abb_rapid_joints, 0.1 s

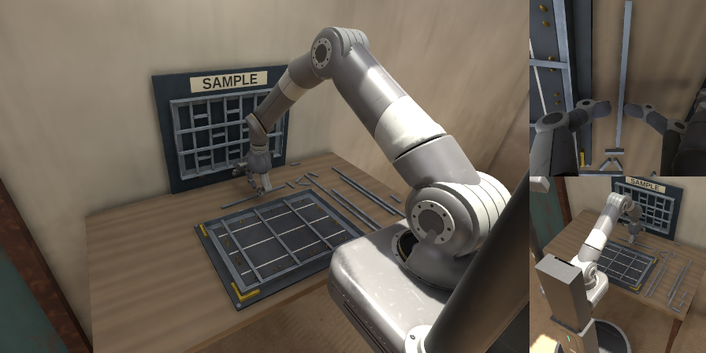R joints 1 55 6 82 -20 48 -9, 706 35 43, 4 0 -100, 100 9 4, 19, tips 0 -22 158, 30 124 157, 0 20 160, -30 125 157. Torso joints 808. Base. Camera -110 457 680, 74 -41 -53, -47 -88 3
MoveAbsJ [0.9,55.4,6.2,81.9,-20.3,47.6,-9.3], vmax, fine, tool0;
g_MoveTo 18.6;
Set_thumb [0.0,-22.2,157.7];
Set_index [30.3,124.4,156.9];
Set_middle [0.0,19.6,159.9];
Set_ring [-30.3,124.6,156.8];
Set_torso [808.0];
Set_base [0.0,0.0,0.0];

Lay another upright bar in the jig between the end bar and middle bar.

MoveAbsJ [0.9,57.2,6.1,79.7,-20.3,47.6,-9.5], vmax, fine, tool0;
g_MoveTo 18.2;
Set_thumb [0.0,-22.7,157.9];
Set_index [30.3,124.2,157.0];
Set_middle [0.0,19.2,159.8];
Set_ring [-30.3,125.1,156.4];
Set_base [-0.1,0.0,0.0];
